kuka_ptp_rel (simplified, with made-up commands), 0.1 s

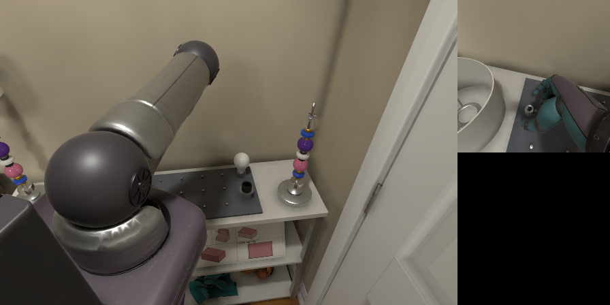R joints -3 89 29 105 -3 -46 -9, 400 308 60, -11 41 -91, 97 26 0, 40, tips 15 9 124, 15 84 125, 6 44 74, -10 40 66, -22 39 59. Torso joints 854. Base. Camera -117 -219 765, 74 23 -64, 30 -95 0

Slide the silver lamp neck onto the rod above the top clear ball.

PTP_REL {A1 -0.20, A2 1.59, A3 -0.29, A4 -1.38, A5 -0.77, A6 -0.11, A7 0.16}
GRIP(27.5)
SET_thumb({thumb_x -0.1, thumb_y 12.3, thumb_z 0.0})
SET_index({index_x 0.0, index_y -12.2, index_z 0.0})
